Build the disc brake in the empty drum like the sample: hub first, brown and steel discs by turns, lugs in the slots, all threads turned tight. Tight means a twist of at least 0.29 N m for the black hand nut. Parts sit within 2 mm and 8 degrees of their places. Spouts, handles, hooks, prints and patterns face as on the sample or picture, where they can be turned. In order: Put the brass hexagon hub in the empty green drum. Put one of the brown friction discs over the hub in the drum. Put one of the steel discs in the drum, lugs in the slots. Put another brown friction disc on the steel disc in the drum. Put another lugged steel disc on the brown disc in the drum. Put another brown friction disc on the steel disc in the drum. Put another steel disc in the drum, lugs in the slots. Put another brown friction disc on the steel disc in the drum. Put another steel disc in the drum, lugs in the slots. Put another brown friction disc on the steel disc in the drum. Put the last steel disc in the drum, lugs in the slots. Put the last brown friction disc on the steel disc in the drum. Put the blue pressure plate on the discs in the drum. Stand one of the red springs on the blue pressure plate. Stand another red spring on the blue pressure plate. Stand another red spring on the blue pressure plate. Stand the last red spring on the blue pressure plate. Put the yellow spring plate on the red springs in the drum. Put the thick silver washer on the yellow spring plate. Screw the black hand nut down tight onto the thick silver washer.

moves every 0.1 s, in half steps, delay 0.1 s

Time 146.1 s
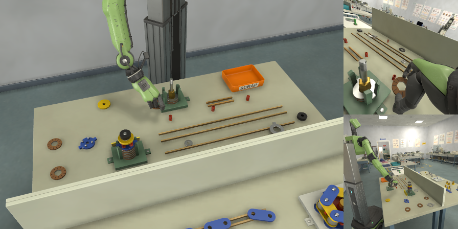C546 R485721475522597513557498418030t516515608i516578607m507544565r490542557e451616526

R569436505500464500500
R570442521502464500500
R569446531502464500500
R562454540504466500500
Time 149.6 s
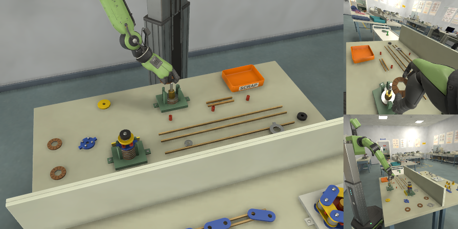C546 R493701489516595528581504442031t516515608i516578607m507545564r490542557e442592513

R523514530502520500500
R516520523500528502500
R509524513502532502500
R505526506504534502500
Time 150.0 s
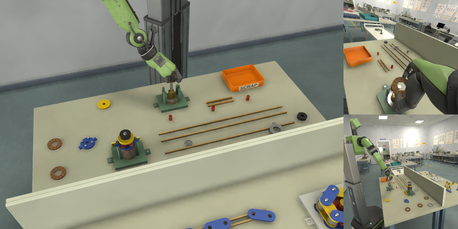C546 R498704494519595526572505430031t516515608i516578607m507545564r490542557e439596519

R500528500506536501500
R500528498508536501500
R498534498504530500500
R500538500498524498500
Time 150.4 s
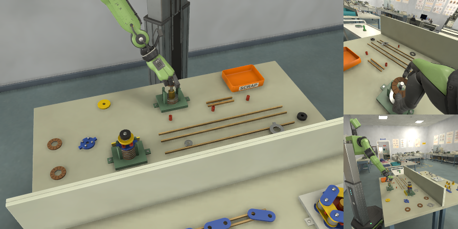C546 R498710494525593525552509415031t516515608i516578607m507545564r490542557e438603527

R500534502496516498500
R500526502496508500500
R500520500496504500500
R502518500496504500500
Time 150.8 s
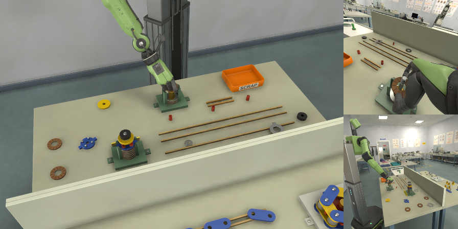C546 R498716494528594520543506410031t516515608i516578607m507545564r490542557e439611534

R502516500
R500516502496502502500
R498514502496502502500
R500514502
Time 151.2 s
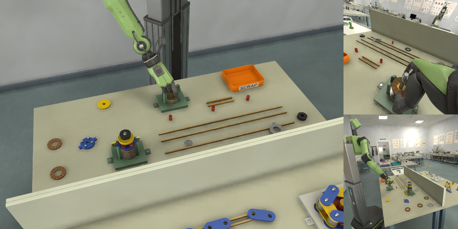C546 R498720494528594518542505409031t516515608i516578607m507545564r490542557e441615538

R502508500498502500500
hold
hold
hold
R500496500t500502499i500498500
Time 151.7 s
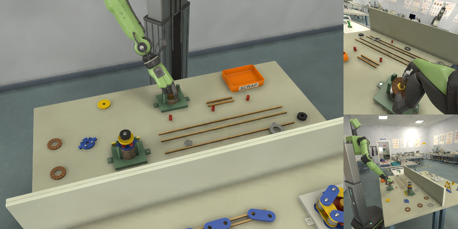C546 R498721494528595517541504409031t516515608i516578607m507545564r490542557e442618539

R500494500t499500500i500499500
R500494500500498500500t500498502i500501501
R498494500t499497504i499503504
R498492500t500497504i499505506m500500502r500499501
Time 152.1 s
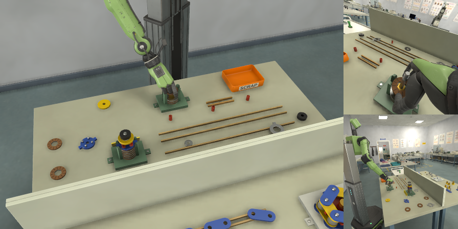C546 R498720494527595517541504409031t516515609i516578608m507545564r490542557e441617539

R500490500502498498500m500499505r500499505
R502480500500492498500t500499501m500499507r500498506
R502468500500486498500i500500501m500500506r500499506
R500456500500476500500m500500505r500499504
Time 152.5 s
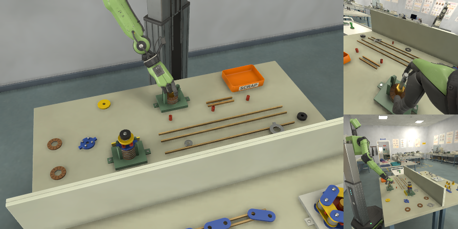C546 R498718494528594518544505410036t516512613i515583613m507543569r490541561e440614537

R500448500500468500500r500500503
R500448500500464500500
R500454500500462498500
R500458500502462498500m500500501
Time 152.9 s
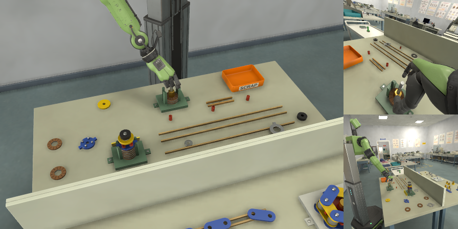C546 R498708494523594524561505421037t515512613i515582614m507543573r490540566e438603526

R500464496502464500500
R496476476502482504500
R494492458501502506500
R491506451499522508500
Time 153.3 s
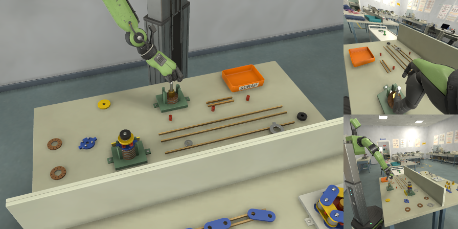C546 R497701493517594529577505437037t515512613i515582614m507543574r490540566e441593515

R489514453499532508500
R486518455499538506500
R486518457499538506500
R486518457499538506500
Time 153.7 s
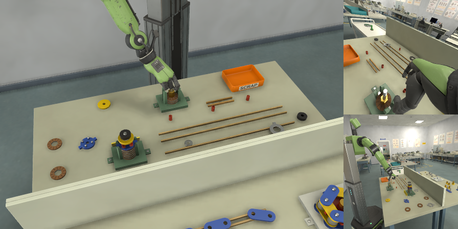C546 R495703483518595525563508423037t515512613i515582614m507543574r490540566e442595515

R486516459499540506500
R486516461496540504500
R485514465496538502500
R483514468496538502500
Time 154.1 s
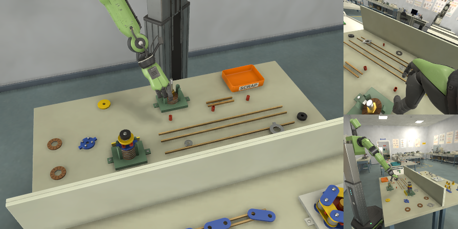C546 R492707474520596519539510408037t515512613i515582614m507543574r490540566e442599517

R483514468498538502500
R483514470498538502500
R483514472498538502500
R483514474498540502500
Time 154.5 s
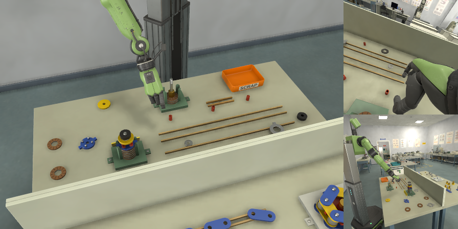C546 R488709467523597511513508401037t515512613i515582614m507543574r490540566e443604520

R482512476498540500500
R482512478498538500500
R482512480498538500500
R482512482498538500500
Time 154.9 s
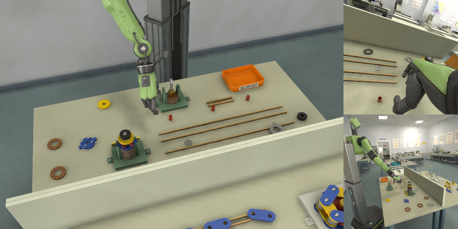C546 R484712462525597503485507401037t515512613i515582614m507543574r490540566e444609522

R480512484498538500500
R481512486496538498500
R481512490496538498500
R483512492496540498500
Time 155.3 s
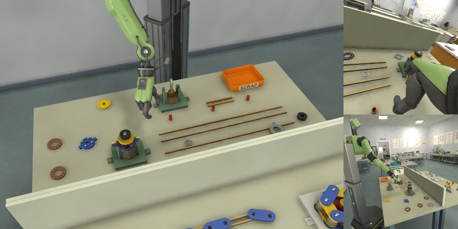C546 R481714459525597494459505409037t515512613i515582614m507543574r490540566e447614524

R483512494496538500500
R484510498496538500500
R484510500496538498500
R484512502496538498500
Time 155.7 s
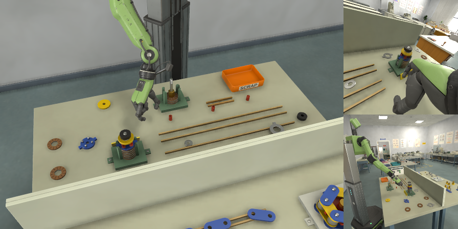C546 R477717457523596485436503423037t515512613i515582614m507543574r490540566e450619526

R484512504496538500500
R487510507496538500500
R489510509496538500500
R491510511496538500500
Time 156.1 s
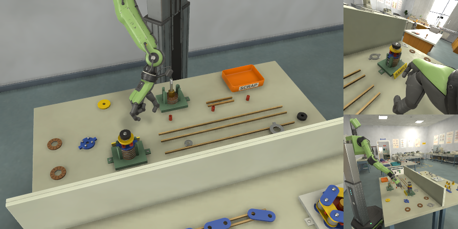C546 R473719457519595477418502443037t515512613i515582614m507543574r490540566e453624528

R491512515496538500500
R491510515496536500500
R493508515496532500500
R495504513496524502500
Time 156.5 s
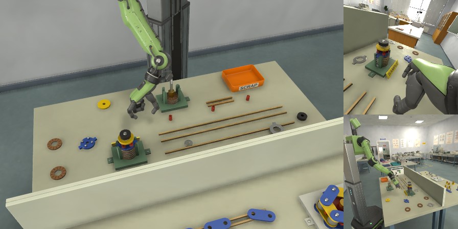C546 R471722460511595470406501467037t515512613i515582614m507543574r490540566e458629529

R499504510498516502500
R501502506498508500500
hold
R500500500500500500500
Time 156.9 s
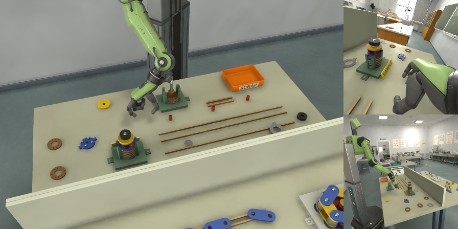C546 R470722462507594467402500480037t515512613i515582614m507543574r490540566e461631530

hold
hold
B502500506
B506500518
R504498500 B512500533
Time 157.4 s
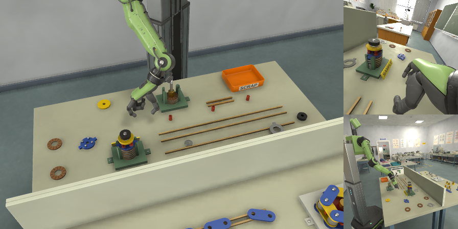C546 R471723462507594467402500480037t515512613i515582614m507543574r490540566e461631530

B516501547
B520501558
R506500497 B523501567
B526502573
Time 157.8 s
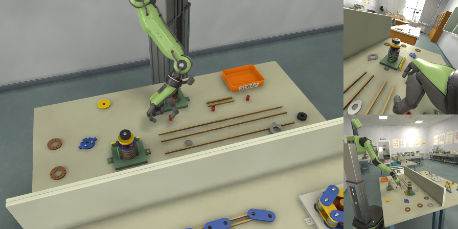C546 R494722454511594468405500468037t515512613i515582614m507543574r490540566e476631520

B527502578
B528502580
B528502579
B527502578
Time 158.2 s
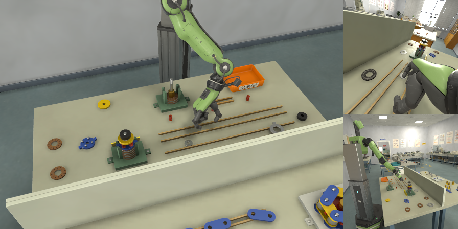C546 R537722447517594471414500448037t515512613i515582614m507543574r490540566e505631508

B525502572
B522502564
B519501555
B515501543
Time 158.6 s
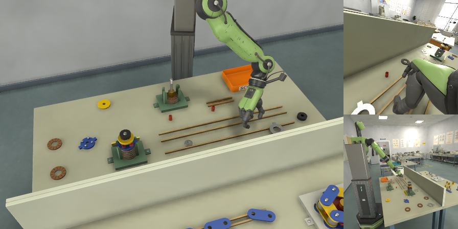C546 R580723450523594475427500432037t515512613i515582614m507543574r490540566e535631503

B511501530
R496500500 B506501517
R494500499
hold
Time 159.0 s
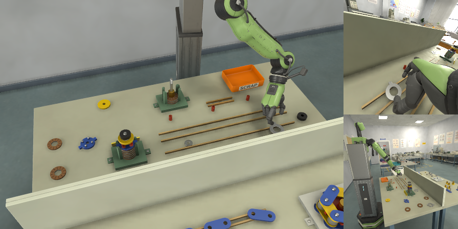C546 R599722454525594478434500425037t515512613i515582614m507543574r490540566e549631503

hold
hold
hold
R500510500500504502500 B500500500
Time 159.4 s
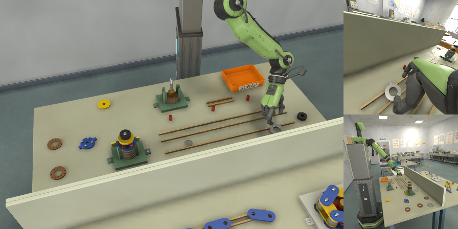C546 R598723454525594478434500425037t515512613i515582614m507543574r490540566e549631503

R496520500502506502500
hold
R498506502
hold
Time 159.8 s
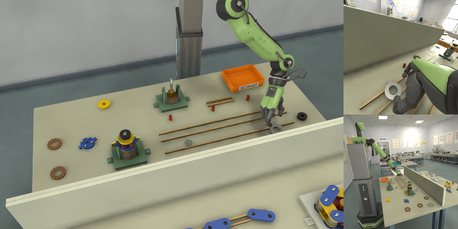C546 R597725454524595478432500427037t515512613i515582614m507543574r490540566e551633504

hold
R500500500
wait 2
R504506498498512498500
R507512493496524498500
R513516491496534498500
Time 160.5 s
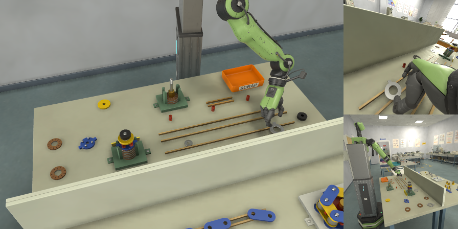C546 R598726454524594477430500428037t515512613i515582614m507543574r490540566e552633505

R515518488496536498500
R515522490496538498500
R511524489498534500500
R507528493502524502500
